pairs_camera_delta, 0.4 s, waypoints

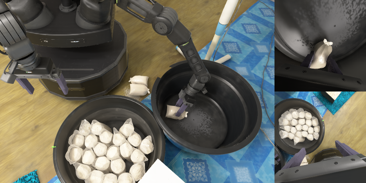R -312 -6 690, 0 54 84, -100 -1 0, 110. L 230 112 1136, -36 74 57, 0 61 -79, 47. Camera 1059, 0 -55 -84

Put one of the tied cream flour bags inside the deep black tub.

R: position x=+0 y=+0 z=+0 rotation rx=-0.1 ry=+0.0 rz=+0.0 | L: position x=-1 y=+1 z=+2 rotation rx=+0.1 ry=+0.0 rz=+0.0 grip=+31
